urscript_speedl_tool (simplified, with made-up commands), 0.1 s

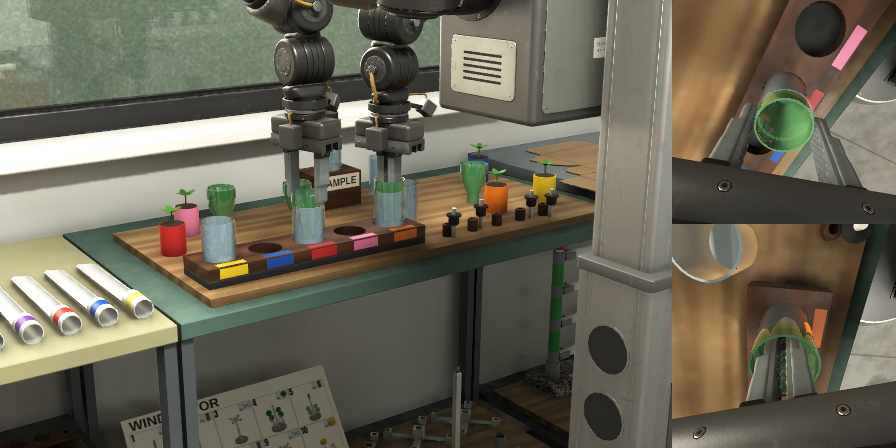R 85 417 1586, 0 100 0, 78 0 -63, 6. L -51 394 1497, 0 100 0, 75 0 -67, 49. Base. Camera 518, 0 29 96, 100 1 0

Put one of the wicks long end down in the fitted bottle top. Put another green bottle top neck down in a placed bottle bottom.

right: speedl(in_tool([0.001, -0.006, 0.003, -0.03, 0.00, 0.00]), a=5)
right: rq_move(218)
left: speedl(in_tool([0.000, 0.000, 0.005, 0.00, 0.00, 0.00]), a=5)
left: rq_move(109)
set_base([0.000, 0.000, 0.00])
